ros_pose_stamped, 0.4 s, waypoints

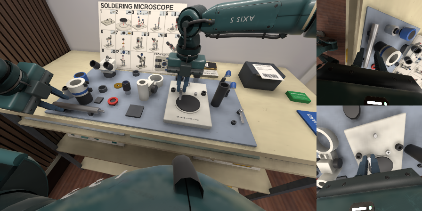R 478 -10 905, 0 0 -100, -2 -100 0, 11. L 318 355 923, 42 0 -91, 91 -1 42, 30. Base. Head 10 46. Camera 108 14 1184, 69 12 -72, 17 -99 0
right_pose: {position: {x: 0.4784, y: -0.0100, z: 0.9052}, orientation: {x: 1.000, y: -0.009, z: 0.000, w: 0.001}}
right_gripper: {position: 0.0106}
left_pose: {position: {x: 0.3175, y: 0.3555, z: 0.9229}, orientation: {x: 0.695, y: 0.686, z: 0.153, w: 0.152}}
left_gripper: {position: 0.0298}
base: {forward: 0.0000, left: 0.0000, turn_left: 0.000}
head: {pan: 0.173, tilt: 0.802}

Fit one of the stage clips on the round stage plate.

right_pose: {position: {x: 0.4785, y: -0.0100, z: 0.8992}, orientation: {x: 1.000, y: -0.009, z: 0.000, w: 0.002}}
right_gripper: {position: 0.0000}
left_pose: {position: {x: 0.3176, y: 0.3555, z: 0.9227}, orientation: {x: 0.697, y: 0.684, z: 0.151, w: 0.150}}
base: {forward: 0.0004, left: -0.0001, turn_left: 0.000}
head: {pan: 0.171, tilt: 0.801}
